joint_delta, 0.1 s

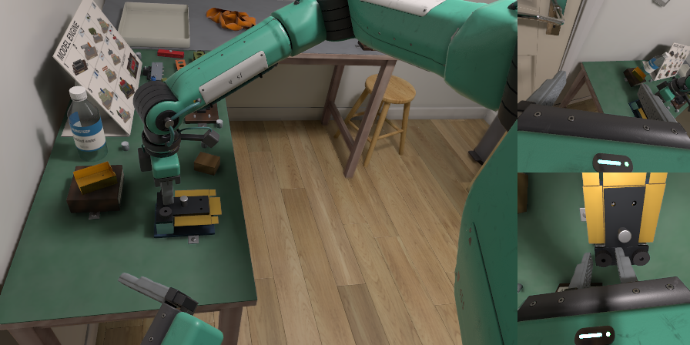R joints 74 55 -100 95 -103 68 -167, 572 -347 789, 0 -1 -100, -51 86 -1, 35. L joints 7 14 -44 139 -16 -75 -130, 470 28 985, 86 -31 -40, -17 -92 35, 110. Torso joints 656. Base. Camera 318 155 1379, 10 -72 -69, -97 -23 10

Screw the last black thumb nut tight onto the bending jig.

R499499502498501501514494 B500500500
